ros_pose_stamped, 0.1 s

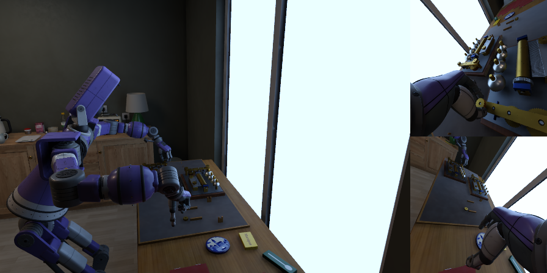R 471 -430 206, 0 0 -100, 54 84 0, 47, tips 15 4 124, 15 89 126, 7 43 74, -10 40 66. L 526 459 97, 4 3 -100, -75 67 -1, 20, tips 17 -28 125, 24 -63 125, 7 -63 125, -10 -43 56. Base. Camera 341 -1270 748, 26 93 -27, 96 -27 0
right_pose: {position: {x: 0.4706, y: -0.4304, z: 0.2056}, orientation: {x: 0.282, y: 0.959, z: -0.001, w: 0.002}}
right_gripper: {position: 0.0473}
right_thumb: {thumb_x: 0.0150, thumb_y: 0.0040, thumb_z: 0.1243}
right_index: {index_x: 0.0151, index_y: 0.0893, index_z: 0.1256}
right_middle: {middle_x: 0.0065, middle_y: 0.0433, middle_z: 0.0741}
right_ring: {ring_x: -0.0099, ring_y: 0.0402, ring_z: 0.0657}
left_pose: {position: {x: 0.5260, y: 0.4591, z: 0.0966}, orientation: {x: -0.409, y: 0.912, z: 0.008, w: 0.024}}
left_gripper: {position: 0.0202}
left_thumb: {thumb_x: 0.0167, thumb_y: -0.0281, thumb_z: 0.1247}
left_index: {index_x: 0.0237, index_y: -0.0633, index_z: 0.1251}
left_middle: {middle_x: 0.0066, middle_y: -0.0634, middle_z: 0.1248}
left_ring: {ring_x: -0.0099, ring_y: -0.0427, ring_z: 0.0556}
base: {forward: 0.0000, left: 0.0000, turn_left: 0.000}

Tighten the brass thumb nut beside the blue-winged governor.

right_pose: {position: {x: 0.4708, y: -0.4305, z: 0.2054}, orientation: {x: 0.282, y: 0.959, z: -0.001, w: 0.002}}
right_gripper: {position: 0.0472}
right_thumb: {thumb_x: 0.0149, thumb_y: 0.0046, thumb_z: 0.1242}
right_index: {index_x: 0.0152, index_y: 0.0895, index_z: 0.1256}
right_middle: {middle_x: 0.0066, middle_y: 0.0433, middle_z: 0.0742}
right_ring: {ring_x: -0.0099, ring_y: 0.0402, ring_z: 0.0658}
left_pose: {position: {x: 0.5260, y: 0.4582, z: 0.0966}, orientation: {x: -0.433, y: 0.901, z: 0.009, w: 0.020}}
left_gripper: {position: 0.0230}
left_thumb: {thumb_x: 0.0167, thumb_y: -0.0271, thumb_z: 0.1247}
left_index: {index_x: 0.0237, index_y: -0.0649, index_z: 0.1249}
left_middle: {middle_x: 0.0066, middle_y: -0.0664, middle_z: 0.1248}
left_ring: {ring_x: -0.0098, ring_y: -0.0421, ring_z: 0.0561}
